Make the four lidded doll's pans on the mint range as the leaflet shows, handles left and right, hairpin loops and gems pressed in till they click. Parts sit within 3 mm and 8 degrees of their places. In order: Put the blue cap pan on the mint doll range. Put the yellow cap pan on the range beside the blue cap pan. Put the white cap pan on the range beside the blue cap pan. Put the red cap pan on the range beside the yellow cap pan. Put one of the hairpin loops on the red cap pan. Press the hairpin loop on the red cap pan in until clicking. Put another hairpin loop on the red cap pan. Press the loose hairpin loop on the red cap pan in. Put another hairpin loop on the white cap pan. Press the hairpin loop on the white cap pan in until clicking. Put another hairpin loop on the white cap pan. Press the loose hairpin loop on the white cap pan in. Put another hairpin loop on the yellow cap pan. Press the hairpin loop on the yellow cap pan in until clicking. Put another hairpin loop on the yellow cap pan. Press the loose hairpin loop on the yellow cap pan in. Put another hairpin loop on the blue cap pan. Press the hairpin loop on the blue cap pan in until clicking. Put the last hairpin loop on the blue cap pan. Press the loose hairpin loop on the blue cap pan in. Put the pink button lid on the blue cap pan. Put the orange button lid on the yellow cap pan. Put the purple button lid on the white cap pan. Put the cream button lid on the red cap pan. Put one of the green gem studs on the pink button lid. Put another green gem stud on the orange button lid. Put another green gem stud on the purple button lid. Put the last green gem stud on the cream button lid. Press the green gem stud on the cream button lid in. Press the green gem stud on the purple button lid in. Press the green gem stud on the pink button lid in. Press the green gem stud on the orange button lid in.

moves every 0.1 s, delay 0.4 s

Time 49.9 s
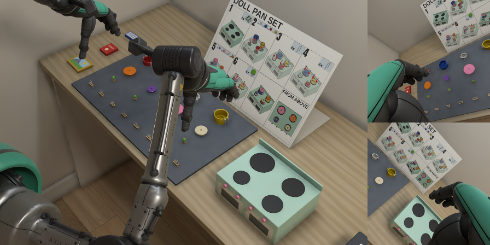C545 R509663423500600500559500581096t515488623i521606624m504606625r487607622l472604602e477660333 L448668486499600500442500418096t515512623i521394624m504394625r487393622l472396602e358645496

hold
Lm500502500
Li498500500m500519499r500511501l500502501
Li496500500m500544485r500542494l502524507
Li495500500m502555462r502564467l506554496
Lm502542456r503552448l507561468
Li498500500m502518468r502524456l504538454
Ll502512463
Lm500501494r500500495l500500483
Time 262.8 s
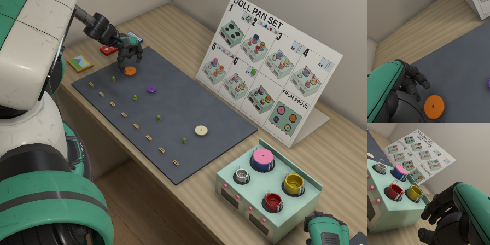C545 R568720383504587550507450586012t515533624i521560625m504561625r488561622l472563609e489702314 L456741557501600500438500422036t515489624i515418625m507457574r490460566l479461559e398630504

hold
L500507501
L500514501
L499516501
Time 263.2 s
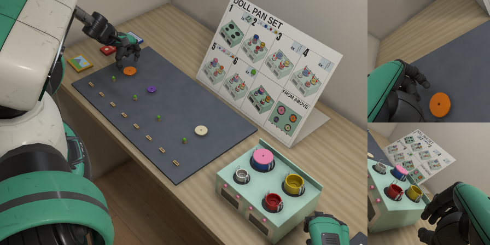C545 R568720383504587550507450586012t515533624i521560625m504561625r488561622l472563609e489702314 L455742559500600500439500421036t515489624i515418625m507457574r490460566l479461559e398630504

L500513501
L500508500
hold
hold
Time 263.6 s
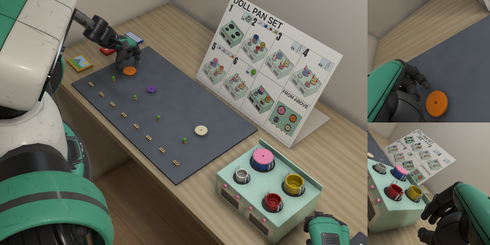C545 R568720383504587550507450586012t515533624i521560625m504561625r488561622l472563609e489702314 L455746559500600500439500421036t515489624i515418625m507457574r490460566l479461559e397633505

Lt500497500i500503500
Lt500495500i500505500
Lt500495500i500505500
L500500500t500496500i500505500
Lt500496500i500505500
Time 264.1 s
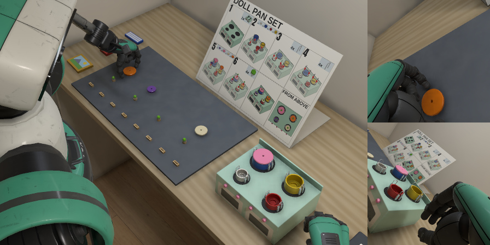C545 R568720383504587550507450586012t515533624i521560625m504561625r488561622l472563609e489702314 L455749559500600500439500421036t515489624i515418625m507457574r490460566l479461559e397637505

Lt500496500i500505500
Lt500496500i500505500
Lt500499500i500502500
Lt501495499i501506499m500500499r500499499l500500499
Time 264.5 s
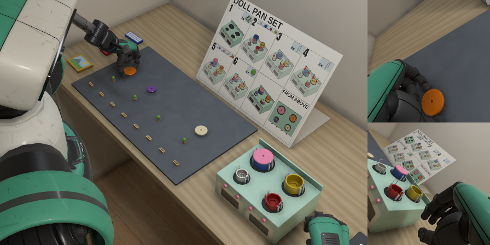C545 R568720383504587550507450586012t515533624i521560625m504561625r488561622l472563609e489702314 L455749559500600500439500421028t515483624i515424625m507457574r490460566l479461559e397638505

Lt501493499i501507499m500500497r500500497l500500497
Lt501492499i501509499
Lt500492499m500500497r500500497
Lm500500497r500500497l500500498
Lm500500497l500499498
Lm500500497r500500497l501499498
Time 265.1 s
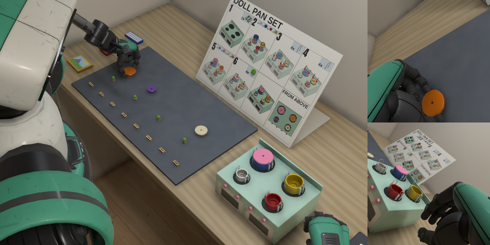C545 R568720383504587550507450586012t515533624i521560625m504561625r488561622l472563609e489702314 L455749559500600500439500421025t515481624i515427626m507457572r490460564l479460557e397638505

L500499500m500500497l500499498
L500495500
L501489499m500499498r499499499l500499498
L505480495
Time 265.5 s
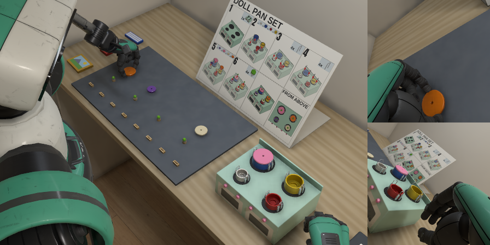C545 R568720383504587550507450586012t515533624i521560625m504561625r488561622l472563609e489702314 L455749559500600501439500421024t515481624i515427626m507457569r491460561l479460555e397638505

L510474489
L518478479r500499499
L525485470e506485499
L531489463
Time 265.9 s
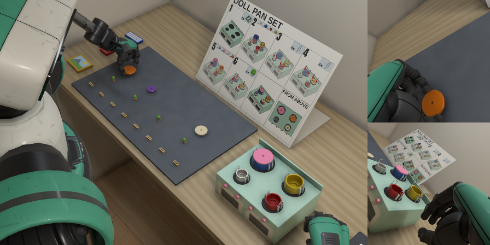C545 R568720383504587550507450586012t515533624i521560625m504561625r488561622l472563609e489702314 L455747559500600500439500421024t515481624i515428626m507456566r490460559l478459553e397635505

L534491460
L535491459
L535490459
L535491459
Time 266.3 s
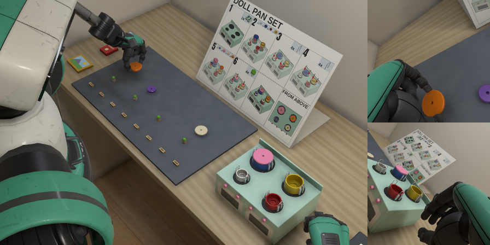C545 R568720383504587550507450586012t515533624i521560625m504561625r488561622l472563609e489702314 L464737549500600501439501421025t515481624i515428626m507456565r490459558l479458552e399626504

L536491459
L536491460
L534491461500500499500
L534491460
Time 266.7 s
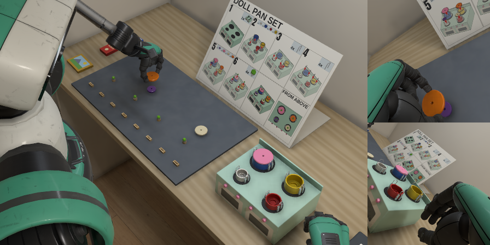C545 R568720383504587550507450586012t515533624i521560625m504561625r488561622l472563609e489702314 L477734533500600501439500421025t515481624i515428626m507456565r490459558l479458552e399629504

L536490458
L537490457
L537491458
L536491458
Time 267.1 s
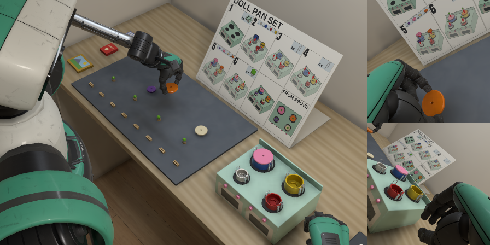C545 R568720383504587550507450586012t515533624i521560625m504561625r488561622l472563609e489702314 L494729514500600500439500421025t515481624i515428626m507456565r490459557l479458552e397662501

L535490458500501500500
L535490459
L535490459
L535491459
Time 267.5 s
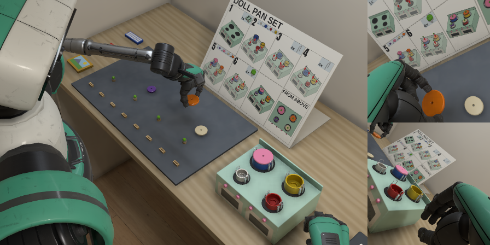C545 R568720383504587550507450586012t515533624i521560625m504561625r488561622l472563609e489702314 L507726498500600500439500421025t515481624i515428626m507456565r490459558l479458552e408678496

L535491458e545507478
L535492458
L535494459
L535496458
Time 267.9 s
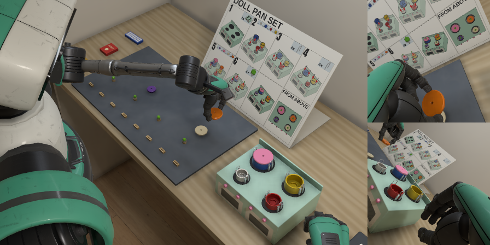C545 R568720383504587550507450586012t515533624i521560625m504561625r488561622l472563609e489702314 L523721480500600500439500421025t515481624i515428626m507456565r490459558l479458552e427689487

L535498458
L535499458
L534499458
L534499459e533486466
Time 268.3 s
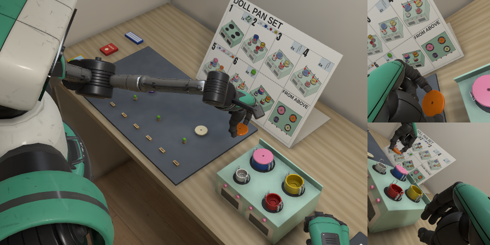C545 R568720383504587550507450586012t515533624i521560625m504561625r488561622l472563609e489702314 L538718462500600500439500421025t515481624i515428626m507456565r490459557l479458552e447691476

L533500460e531483466
L528500467
L522502474e518485477
L513506485e511489489
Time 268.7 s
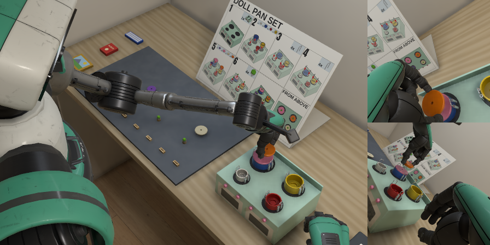C545 R568720383504587550507450586012t515533624i521560625m504561625r488561622l472563609e489702314 L553718444499600500439500421025t515481624i515428626m507456565r490459557l479458552e463689460

L505510494e504495497
L501508499
hold
hold
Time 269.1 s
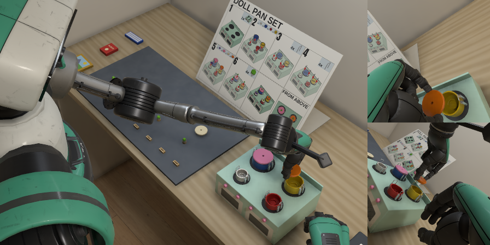C545 R568721383504587550507450586012t515533624i521560625m504561625r488561622l472563609e489702314 L566718429499600500439500421025t515481624i515428626m507456565r490459557l479458552e474682447

hold
L501503502
L501506503501500500500e502497502
L501508502e502496503
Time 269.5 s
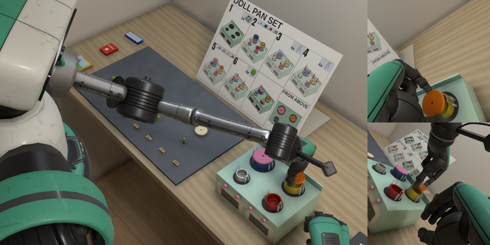C545 R568720383504587550507450586012t515533624i521560625m504561625r488561622l472563609e489702314 L567721427500600500439500421025t515481624i515428626m507456565r490459557l479458552e475680446

L500508500e502497502
L500507500
L500504500t501494500i500506499r500499500
L500502500t500498500i500502500
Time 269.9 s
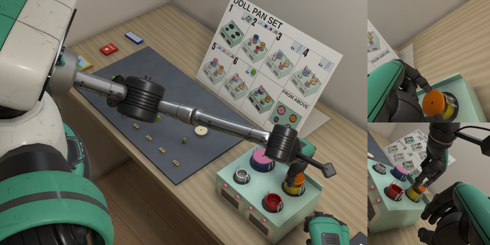C545 R568720383504587550507450586012t515533624i521560625m504561625r488561622l472563609e489702314 L568723428500600501439501421025t515481624i515428626m507456565r490459557l479458552e476680446

Lt500501500i500499500r500501500
Lt500501500i500498500r500501500
Lt500502500i500498500
Lt500502500i500498500
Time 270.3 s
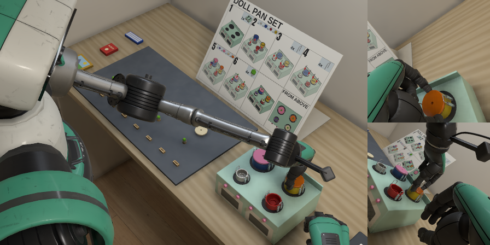C545 R568720383504587550507450586012t515533624i521560625m504561625r488561622l472563609e489702314 L568726428500600501439501421025t515482625i515428626m507456565r490458557l479458552e476679447

Lt500505500i500493500m500500501r500500501l500501501
Lt500504500m500501505r500500503l500502503
Lt500502500i500496500m500500506r500501503l501502503
Lm500500506l500501505
Lm500500505r500500502
Lr500500502l500500504
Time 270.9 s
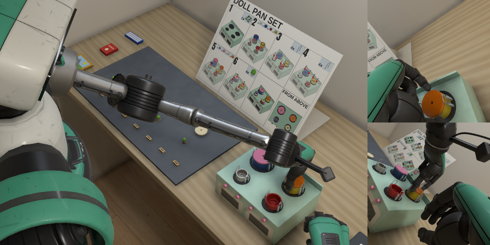C545 R568720383504587550507450586012t515533624i521560625m504561625r488561622l472563609e489702314 L568726428500600501439501421032t515486625i515422626m507456565r490459558l478459552e476679447

Lr500500502
Lr500500502
Lr500500502
L500499500r500500502
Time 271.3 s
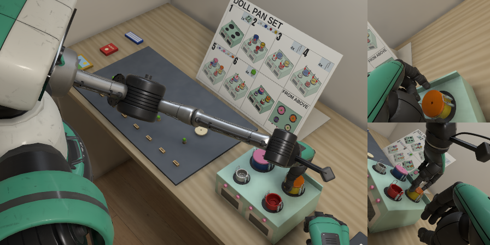C545 R568720383504587550507450586012t515533624i521560625m504561625r488561622l472563609e489702314 L568726428500600501439501421034t515487625i515419626m507456573r490460562l478461558e476679447

L500493500r500500502
L499486500
L495482505500501500500
L490482512t500497500i500503500
L482489521500501500500t500495500i500505500
L475496529500502500500
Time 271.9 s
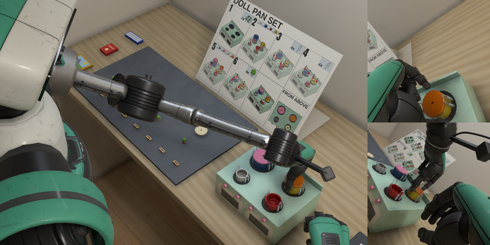C545 R568721383504587550507450586012t515533624i521560625m504561625r488561622l472563609e489702314 L568725428500600501439501421034t515487625i515419626m507456574r490460565l479461559e476679447

L469500536i500504499e473511540
L466500540500502501500t501492499i501508499m500500497r500500498l500500498
L464501542500502501500t500499500i500500499m499500500r500500501l501500500
L463501542499502501500i500498500m500500501r500500501l500500501
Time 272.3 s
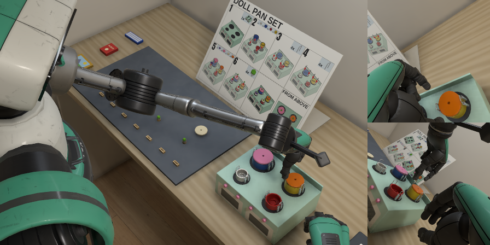C545 R568720383504587550507450586012t515533624i521560625m504561625r488561622l472563609e489702314 L564718433500600501438501422031t515485625i515422626m507456574r490460566l479461559e473680454

L463503542m500500502l500500501
L464504542500502501500e458497535
L465507542500502500500e456493533
L465509542500502500500e454490529
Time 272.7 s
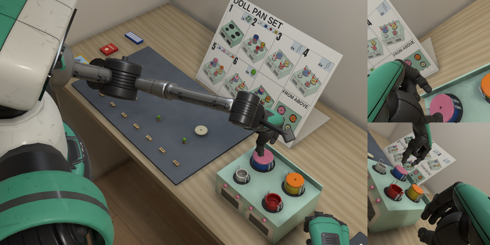C545 R568720383504587550507450586012t515533624i521560625m504561625r488561622l472563609e489702314 L549718450501600501435501424021t516479624i515428625m506456572r490460565l479461558e459685472

L464511541500502501500e453487526
L464512540500502501500e454483523
L465513540499502500500e454478521
L465513540499502500500e456473518
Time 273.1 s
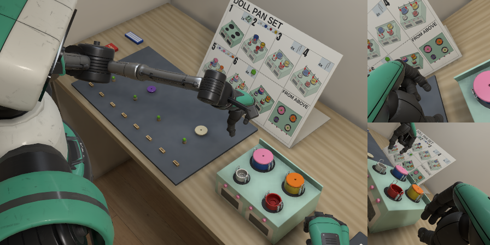C545 R568721383504587550507450586012t515533624i521560625m504561625r488561622l472563609e489702314 L534720468501600501433501426026t515481625i515425625m506456574r490460566l478461560e441684487

L465514540e459468516
L465513541500502500500
L465513541500502500500
L464513540500502500500
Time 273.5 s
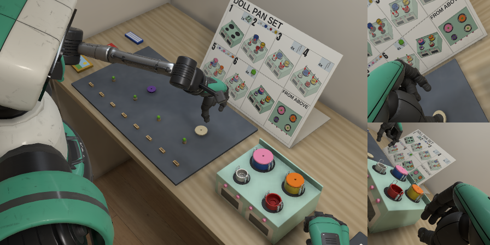C545 R568720383504587550507450586012t515533624i521560625m504561625r488561622l472563609e489702314 L516726487500600500430501428026t515482625i515425625m506456574r490460566l478461560e416674499

L464513540
L465512540500502500500
L465513540
L465513540500502500500
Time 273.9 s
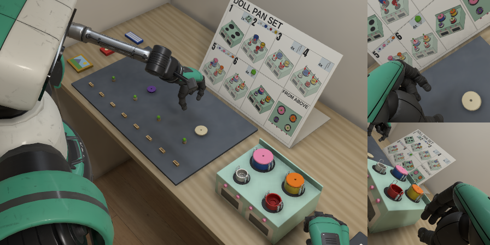C545 R568720383504587550507450586012t515533624i521560625m504561625r488561622l472563609e489702314 L501732505500600500428500430026t515482625i515425625m506456574r490460566l478461560e401657504

L467512538500502500500
L470511534
L477508525500501500500
L486504516
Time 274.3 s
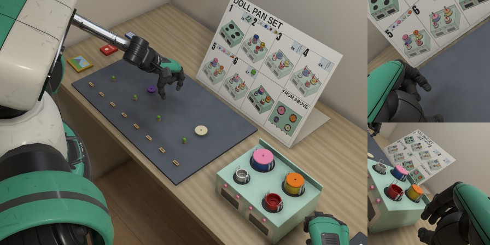C545 R568720383504587550507450586012t515533624i521560625m504561625r488561622l472563609e489702314 L488737520500600501427501432026t515482625i515425625m506456574r490460566l478461560e396645504

L493502507
hold
hold
hold
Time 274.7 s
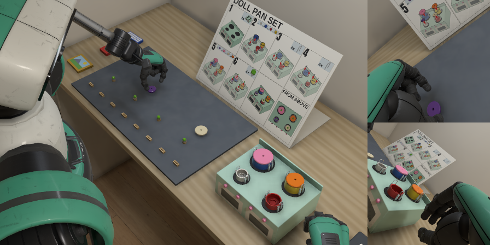C545 R568720383504587550507450586012t515533624i521560625m504561625r488561622l472563609e489702314 L476741534500600500425500434026t515482625i515425625m506456574r490460566l478461560e395637504

hold
L501507501
L501514502
L500516501
L500514501
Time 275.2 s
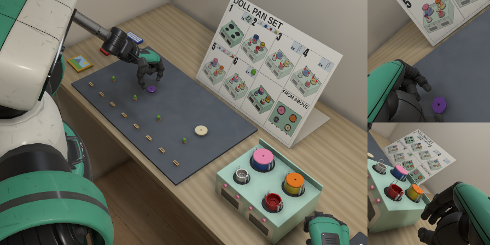C545 R568720383504587550507450586012t515533624i521560625m504561625r488561622l472563609e489702314 L474742536500600500425500434026t515482625i515425625m506456574r490460566l478461560e395637504

L500509500
hold
hold
Lt500496500i500502500
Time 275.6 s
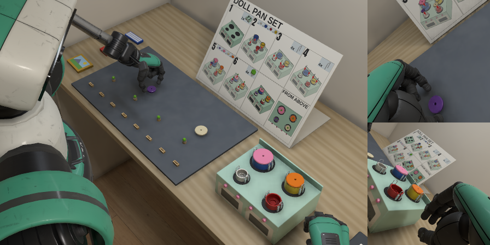C545 R568720383504587550507450586012t515533624i521560625m504561625r488561622l472563609e489702314 L474746537500600500425500434026t515482625i515425625m506456574r490460566l478461560e395641504

Lt500493500i500504500
Li500504500
Lt500494499i500504500
Lt500495500i500504500
Lt500495500i500504500
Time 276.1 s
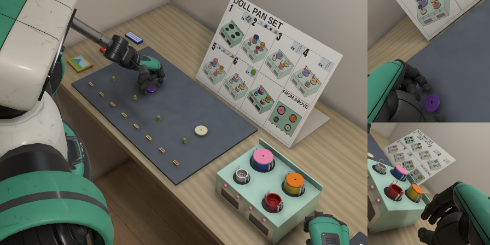C545 R568720383504587550507450586012t515533624i521560625m504561625r488561622l472563609e489702314 L474749537500600500425500434026t515481625i515425625m506456574r490460566l478461560e395644504

Li500504500
Lt500499500i500501500
Lt500495498i500505499m500500499r500500499l500500499
Lt501493498i501507498m500500497r500500497l501500497
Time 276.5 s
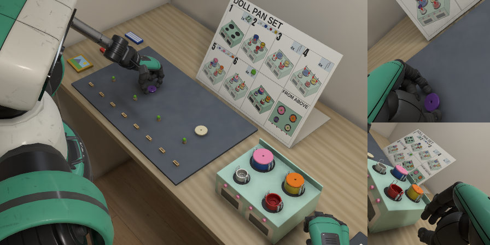C545 R568720383504587550507450586012t515533624i521560625m504561625r488561622l472563609e489702314 L474749537500600500425500434016t515474624i515430625m506456574r490460566l478461560e395644504

hold
Lt500493499i501507499m500500497r500500497
Lm500500497r500500497l500500498
Lm500500497l500500498
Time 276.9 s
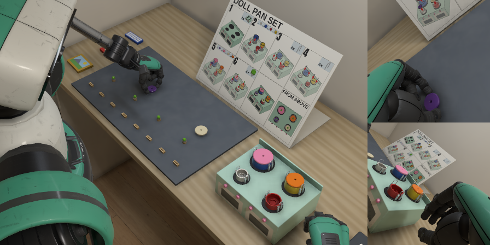C545 R568720383504587550507450586012t515533624i521560625m504561625r488561622l472563609e489702314 L474749537500600500425500434013t515472624i515431625m506456574r490460566l478461559e395643504

Lm500500497r500500497l500500498
L500499500m500500497r500500497l500499498
L500495500
L500489499t501493498m500500497r500499498l500499498
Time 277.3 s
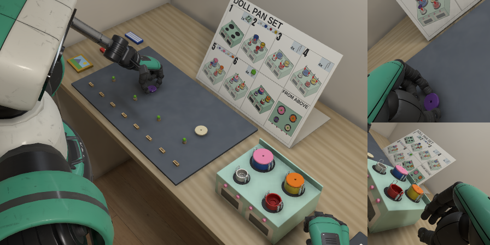C545 R568720383504587550507450586012t515533624i521560625m504561625r488561622l472563609e489702314 L474749537500600500425501434013t515472625i516432625m507456570r490460562l479461556e395644504

L503480495
L507474490
L513477479m500499500r499498499
L519483469
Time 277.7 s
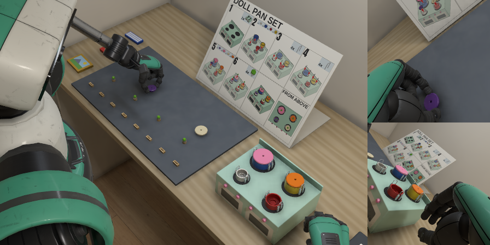C545 R568720383504587550507450586012t515533624i521560625m504561625r488561622l472563609e489702314 L474747537500600500425500434013t515472625i516432626m507456566r490460559l479460553e395643504

L524487462
L527488458
L527489456
L527489456
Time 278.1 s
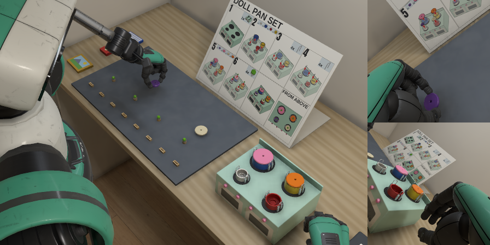C545 R568720383504587550507450586012t515533624i521560625m504561625r488561622l472563609e489702314 L478738530500600501425501434013t515471624i515431626m507456564r490458557l478459552e395636504

L528488455
L528488455
L528488456
L527488456
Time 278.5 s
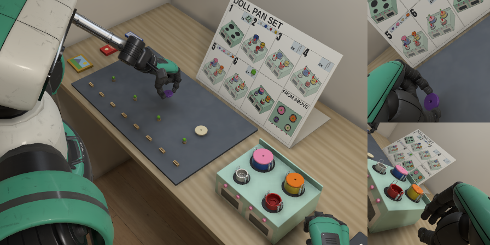C545 R568720383504587550507450586012t515533624i521560625m504561625r488561622l472563609e489702314 L489733512500600501425501434013t515471624i515431626m507455565r490458557l478459552e396642504

L527488456e529540490
L528488455e534537488
L528488456
L527489456
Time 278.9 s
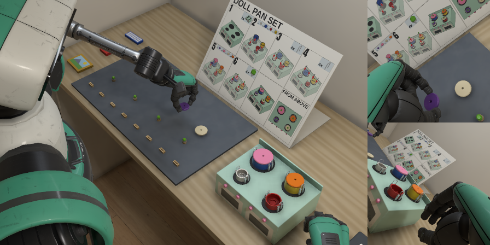C545 R568720383504587550507450586012t515533624i521560625m504561625r488561622l472563609e489702314 L501728493500600500425500434013t515471624i515431626m507455565r490458557l478459552e402659503

L527489456
L527489455
L527490455500501500500
L527493455e543512473
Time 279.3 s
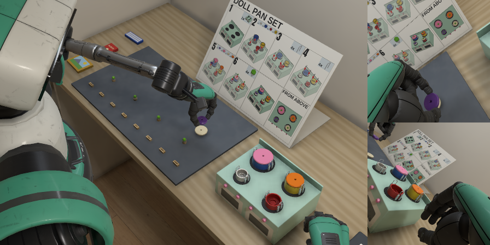C545 R568720383504587550507450586012t515533624i521560625m504561625r488561622l472563609e489702314 L513723474500600500425500434013t515471624i515431626m507455565r490458557l478459552e416676498

L527496456e541508472
L525498458e537507471
L521503465e528506474
L516508474e518504480
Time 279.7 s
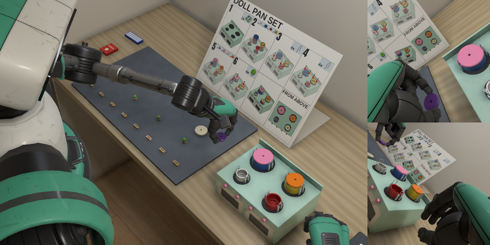C545 R568720383504587550507450586012t515533624i521560625m504561625r488561622l472563609e489702314 L525719454500600500425500434013t515471624i515431626m507455565r490458557l478459552e434687487

L508512486
L502512495
L500508499
L500503500
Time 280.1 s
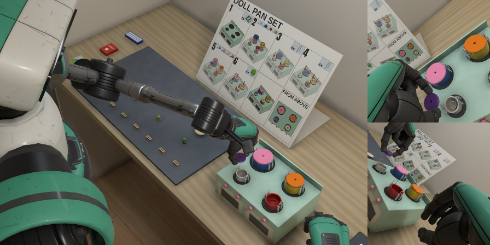C545 R568721383504587550507450586012t515533624i521560625m504561625r488561622l472563609e489702314 L535719438500600500425500434013t515471624i515431626m507455565r490458557l478459552e450690475

hold
hold
L499501499501500499500
L498502498
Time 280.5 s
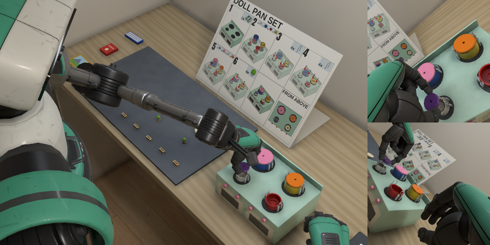C545 R568720383504587550507450586012t515533624i521560625m504561625r488561622l472563609e489702314 L537723435500600500425500434013t515471624i515431626m507455565r490458557l478459552e452691471

L498505498501500499500
L499507499
L500508500
L500507500
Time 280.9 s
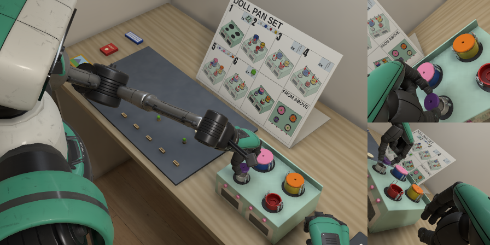C545 R568720383504587550507450586012t515533624i521560625m504561625r488561622l472563609e489702314 L536724435501600501425501434013t515471624i515431626m507455565r490458557l478459552e452691471

L499505500
L500503500t500496499i500506498
L500502500t500499500i500502500
Lt500501500i500499500
